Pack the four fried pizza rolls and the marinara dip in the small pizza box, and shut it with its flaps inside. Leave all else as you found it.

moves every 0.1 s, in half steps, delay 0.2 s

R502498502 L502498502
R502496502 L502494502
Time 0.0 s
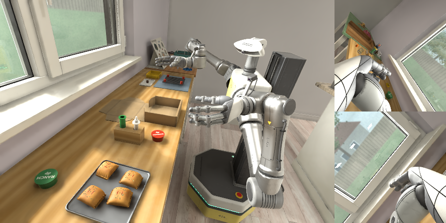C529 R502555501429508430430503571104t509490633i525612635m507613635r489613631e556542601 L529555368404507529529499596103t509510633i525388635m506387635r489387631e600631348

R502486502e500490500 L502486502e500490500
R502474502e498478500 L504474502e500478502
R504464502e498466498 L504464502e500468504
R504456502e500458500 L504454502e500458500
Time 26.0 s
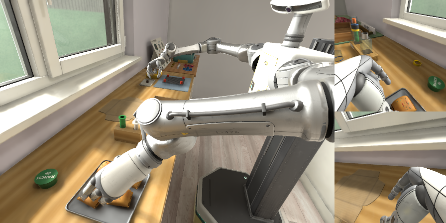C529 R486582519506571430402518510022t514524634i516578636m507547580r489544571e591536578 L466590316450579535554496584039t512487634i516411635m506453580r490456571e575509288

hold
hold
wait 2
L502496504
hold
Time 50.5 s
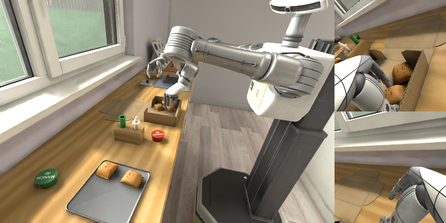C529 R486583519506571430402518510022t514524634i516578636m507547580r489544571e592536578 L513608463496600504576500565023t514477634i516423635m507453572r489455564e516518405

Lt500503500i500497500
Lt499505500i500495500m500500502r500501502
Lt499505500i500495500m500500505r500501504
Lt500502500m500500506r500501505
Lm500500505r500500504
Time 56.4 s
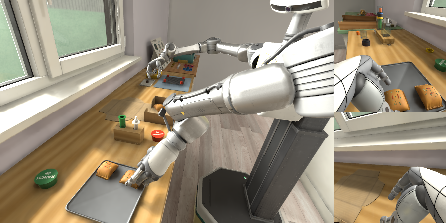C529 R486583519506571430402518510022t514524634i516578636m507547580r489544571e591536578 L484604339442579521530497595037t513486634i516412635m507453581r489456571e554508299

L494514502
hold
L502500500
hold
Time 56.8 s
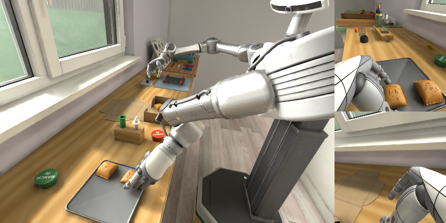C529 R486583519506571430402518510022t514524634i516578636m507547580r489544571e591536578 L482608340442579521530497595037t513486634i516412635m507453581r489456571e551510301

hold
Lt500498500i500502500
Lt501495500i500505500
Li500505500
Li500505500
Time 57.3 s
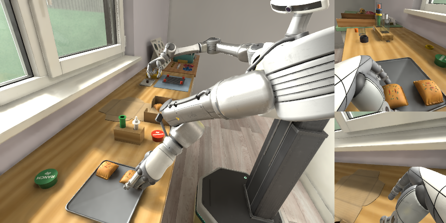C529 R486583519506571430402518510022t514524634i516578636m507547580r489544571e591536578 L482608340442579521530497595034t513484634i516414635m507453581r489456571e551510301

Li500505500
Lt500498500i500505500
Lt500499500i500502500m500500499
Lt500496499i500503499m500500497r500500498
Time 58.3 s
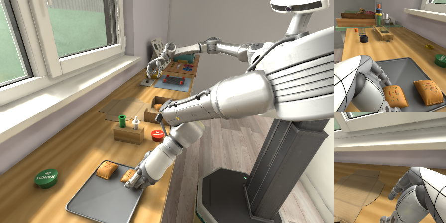C529 R486583519506571430402518510022t514524634i516578636m507547580r489544571e591536578 L482608340442579521530497595027t514480634i516420635m507453575r489456566e551510301

hold
hold
Lt500494499i500506499
L502494500
L502486500
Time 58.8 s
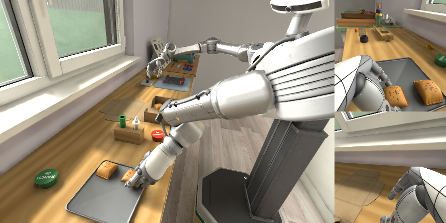C529 R486583519506571430402518510022t514524634i516578636m507547580r489544571e591536578 L482608340442579521530497595026t514480634i516421636m507453573r489455565e551510301

L502468502
L502448506
L504432524t499495499i501506499
L508426544500498502500t499495499
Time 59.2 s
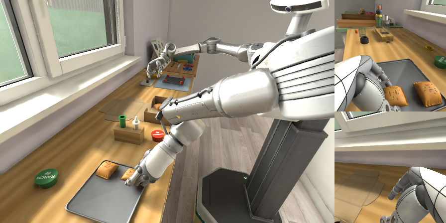C529 R486583519506571430402518510022t514524634i516578636m507547580r489544571e591536578 L482602340442579521529497596024t514478634i516422635m507453573r489455565e554508299

L507432566500496502500t499495499e472474530
L509440584500496502500t499495499e452474546
L510444594t499495499e442480555
L512444595500498502500t499496500e439478563
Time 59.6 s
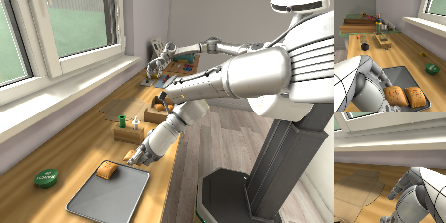C529 R486583519506571430402518510022t514524634i516578636m507547580r489544571e591536578 L484588353441578519527497596023t514478634i516423635m507453573r489455565e551502304

L512446595500496504500t499496500e438476569
L512446597t499495500e440476575
L512454599500496502500t499495499e439480583
L510462601502496502500t499495499i501505499e440484593
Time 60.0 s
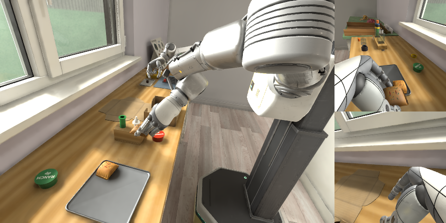C529 R486583519506571430402518510022t514524634i516578636m507547580r489544571e591536578 L486576373439577518525497597023t514477634i516424635m507453573r489455565e539497318

L510482601502496502500t499495499e438494601
L510500601500498504500t499495499e437506610
L512518601500498504500t498495499e440518617
L514530601502496502500t498495499e451510629
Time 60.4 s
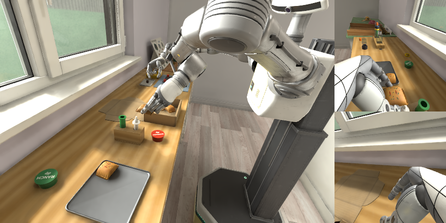C529 R486583519506571430402518510022t514524634i516578636m507547580r489544571e592536578 L488572395437576516522498597022t514477634i517424635m507453573r489455565e526495339

L512536601502496502500t498496499e466496641
L512536601502498504500t498496499e475502639
L514536601502498504500t498496500e485510634
L514536597t498495500e492516625
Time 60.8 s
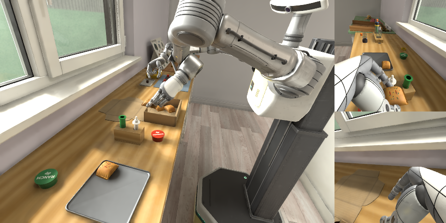C529 R486583519506571430402518510022t514524634i516578636m507547580r489544571e592536578 L490578415435575515520497598021t514477634i517424635m507453573r489455565e518496368

L512534591500498502500t498495499i500504500e497526611
L511530583502498502500t498495499e500536594
L509524561502498500500t498495499i500505500e506520574
L505514540t498495499e513500557
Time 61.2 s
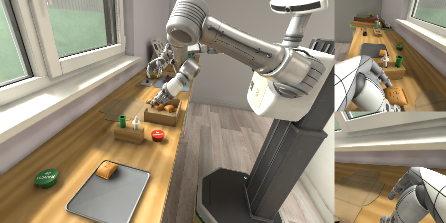C529 R486583519506571430402518510022t514524634i516578636m507547580r489544571e592536578 L493586436433573514517498598021t514476634i516424635m507453573r489455565e517501393

L503504518t498495499i501506499e508496529
L504500504t498495499e503500510
Lt498495499
Lt498495499
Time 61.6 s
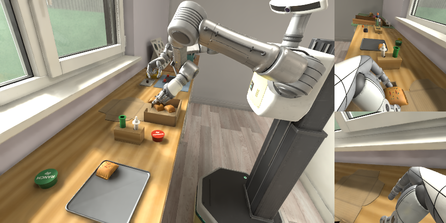C529 R486583519506571430402518510022t514524634i516578636m507547580r489544571e592536578 L494589444433573513517497599021t514476634i517425636m507453573r489455565e519500400

Lt498495499
L502498498500500502500t498495499
L502506496t498495499
L502520496500498500500t498495499
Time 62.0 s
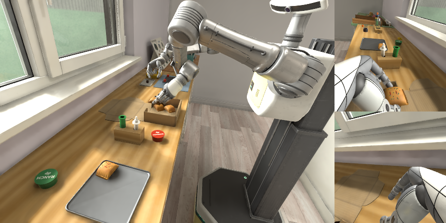C529 R486583519506571430402518510022t514524634i516578636m507547580r489544571e592536578 L494589444433573514517497599021t514476634i517425636m507453573r489455565e519500401

L500542496t498495499
L500562496500498500500t498495499
L502566496t498495499
L504558498t498495499
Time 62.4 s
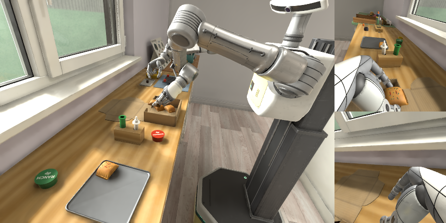C529 R486583519506571430402518510022t514524634i516578636m507547580r489544571e592536578 L493596443433573513516497599021t514476634i517425636m507453573r489455565e518507403

L502540498t498495499
L504524498t498495499
L502512496t498495499
Lt498495499
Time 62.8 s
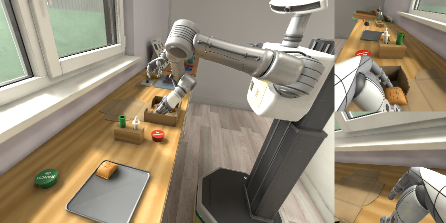C529 R486583519506571430402518510022t514524634i516578636m507547580r489544571e592536578 L493607443433573512515497599020t514476634i517425636m507453573r489455565e517515405

L502498498t498495499
Lt498495499
Lt498495499
Lt498495499
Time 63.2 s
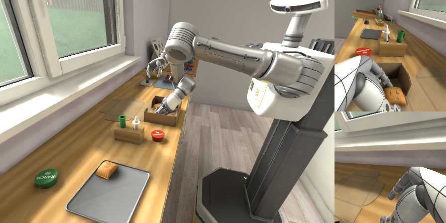C529 R486583519506571430402518510022t514524634i516578636m507547580r489544571e592536578 L493608443433573513515497599020t514476634i517425636m507453573r489455565e517515405

Lt498495499
L500498496t498495499
Lt498495499
L502498496t498495499
Lt498495499
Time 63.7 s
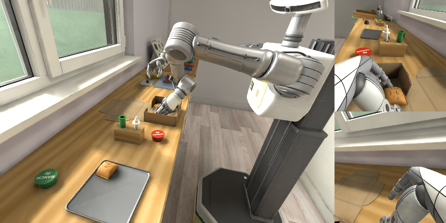C529 R486583519506571430402518510022t514524634i516578636m507547580r489544571e592536578 L493608443433573513515497599020t514476634i517425636m507453573r489455565e517515405

Lt498495499
Lt498496499i500504499
Lt499499500i500501500
Lt500501500i500499500
hold
Lt500501500i500499500
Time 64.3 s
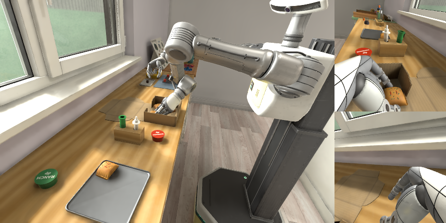C529 R486583519506571430402518510022t514524634i516578636m507547580r489544571e592536578 L493608443433573513515497599022t514477634i517424636m507453573r489455565e517515405

Lt500501500i500499500
Lt499503500i500497500
Lt499506500i500493500m500500502r500501502
Lm500500505r500501504
Lt500502500m500500505r500501505
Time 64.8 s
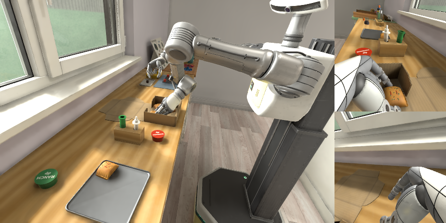C529 R486583519506571430402518510022t514524634i516578636m507547580r489544571e592536578 L493608443433573513515497599026t514480634i517421636m507453573r489455565e517515405

Lm500500504r500500504
hold
Lm500500502
Lr500500501
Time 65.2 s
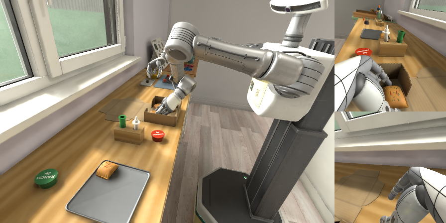C529 R486583519506571430402518510022t514524634i516578636m507547580r489544571e592536578 L493608443433573513515497599032t513483634i517416636m507453580r489456571e517515405

hold
L502494500
L502486500
L502468500
L502450498500498500500
L499436488502494498500
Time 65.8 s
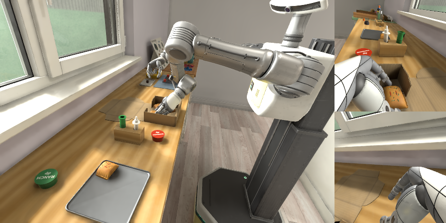C529 R486583519506571430402518510022t514524634i516578636m507547580r489544571e592536578 L493606443433573513515497599032t513483634i517416636m507453580r489456571e517513404

L494428476502490498500
L489432459502484496500
L481442443503476494500
L476454430505470492500
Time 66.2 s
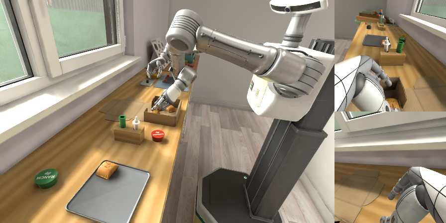C529 R486583519506571430402518510022t514524634i516578636m507547580r489544571e592536578 L492591438433574509508496600032t513483634i517416636m507453580r489456571e518502397

L473460422505466492500
L473462420505466490500
L473462420505466490500
L473462420505464490500e509474443
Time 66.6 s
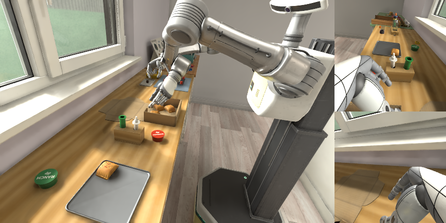C529 R486583519506571430402518510022t514524634i516578636m507547580r489544571e592536578 L487583424437578498487493599032t513483634i517416636m507453580r489456571e517497381

L473464420505464492500e514468455
L473466420505466492500e512480451
L473472418505466490500
L473488416505464490500
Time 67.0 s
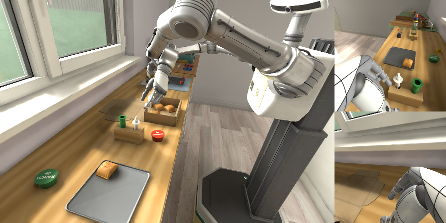C529 R486583519506571430402518510022t514524634i516578636m507547580r489544571e592536578 L481575405447583485459490591032t513483634i517416636m507453580r489456571e520492368

L473502416503464492500
L471514418503466492500
L473522418505466490500
L473526418505466490500
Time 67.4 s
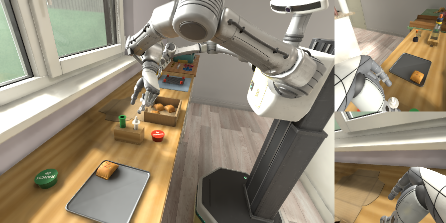C529 R486583519506571430402518510022t514524634i516578636m507547580r489544571e592536578 L475574389457587476439491578032t513483634i517416636m507453580r489456571e520495357

L473528418505466492500
L473530416505466492500
L473528418505466492500
L474526424505468492500
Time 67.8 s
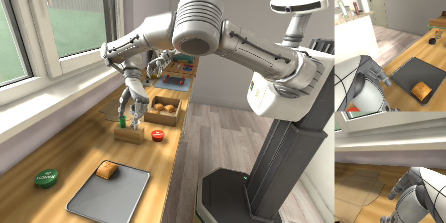C529 R486583519506571430402518510022t514524634i516578636m507547580r489544571e592536578 L470580372471591471420494560032t513483634i517416636m507453580r489456571e519503349

L478522434503474494500
L486516451502480496500
L491510469500488498500
L499504486500496500500
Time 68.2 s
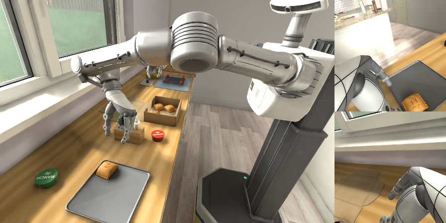C529 R486583519506571430402518510022t514524634i516578636m507547580r489544571e592536578 L464586355485594469408498539032t513483634i517416636m507453580r489456571e518511346

hold
hold
hold
L502498500
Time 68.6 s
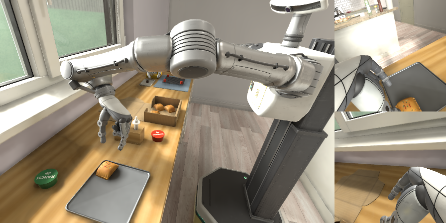C529 R486583519506571430402518510022t514524634i516578636m507547580r489544571e592536578 L464587354486594468407498537032t513483634i517416636m507453580r489456571e518512346

hold
L502498500
L502498502
hold
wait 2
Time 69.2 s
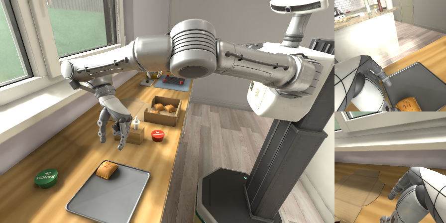C529 R486583519506571430402518510022t514524634i516578636m507547580r489544571e592536578 L464587354486594468407498537032t513483634i517416636m507453580r489456571e518512346

L498514494t500503500i500497500
L493530489
L488548481
L486558477
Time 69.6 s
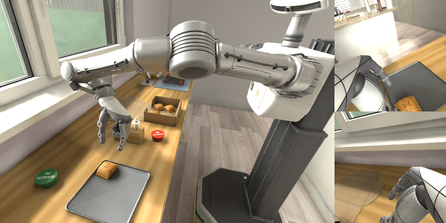C529 R486583519506571430402518510022t514524634i516578636m507547580r489544571e592536578 L463590353486594468407498537035t513485634i516414636m507453580r489456571e517515347

L490556481
L495542486
L497532490
L499530492
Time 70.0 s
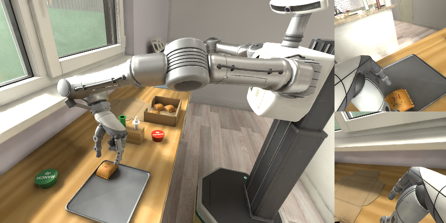C529 R486583519506571430402518510022t514524634i516578636m507547580r489544571e592536578 L460603349486594468407499537036t513486634i516413636m507453580r489456571e515523349

L500524496
L502516496
L502506498
hold
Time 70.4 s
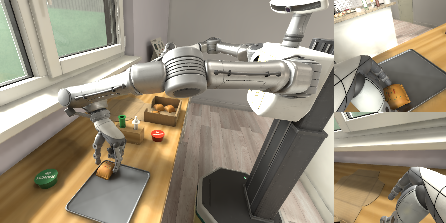C529 R486583519506571430402518510022t514524634i516578636m507547580r489544571e592536578 L459607348486594468407498537036t513486634i516413636m507453580r489456571e515527349

L504498500
hold
Lt501498500i500502500
Lt501495500i500505500
